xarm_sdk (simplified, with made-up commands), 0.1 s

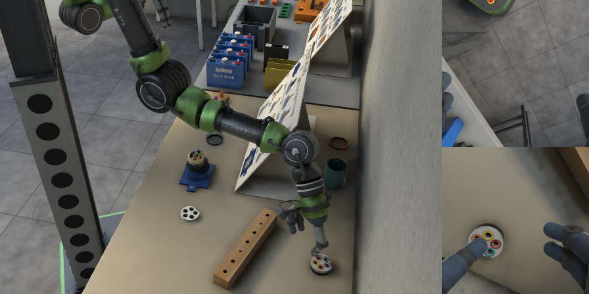R 447 -614 916, 0 0 -100, -15 99 0, 59, tips 0 -39 145, 12 38 146, -12 37 146. L 272 420 1042, 0 0 -100, -51 86 0, 126, tips 0 75 145, 12 -74 147, -12 -74 147. Base. Camera 55 -1268 1802, 21 74 -64, 96 -27 0
right.set_servo_cartesian([446.6, -613.7, 916.2, 179.7, -0.1, -171.5])
right.set_gripper_position(398)
right.move_thumb(0.0, -38.6, 145.0)
right.move_index(11.5, 37.5, 146.3)
right.move_middle(-11.5, 37.5, 146.5)
left.set_servo_cartesian([272.4, 419.6, 1042.5, 180.0, 0.0, -149.6])
left.set_gripper_position(850)
left.move_thumb(0.0, 75.2, 145.4)
left.move_index(11.5, -74.1, 146.5)
left.move_middle(-11.5, -74.1, 146.5)
base.move(0.0, 0.0, 0.0)

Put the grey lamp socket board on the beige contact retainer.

right.set_servo_cartesian([473.4, -654.8, 905.5, 179.8, 0.1, -169.8])
right.set_gripper_position(402)
right.move_thumb(0.0, -38.9, 145.1)
right.move_index(11.5, 37.9, 146.4)
right.move_middle(-11.5, 37.8, 146.5)
left.set_servo_cartesian([272.5, 419.3, 1042.6, 179.9, 0.0, -149.6])
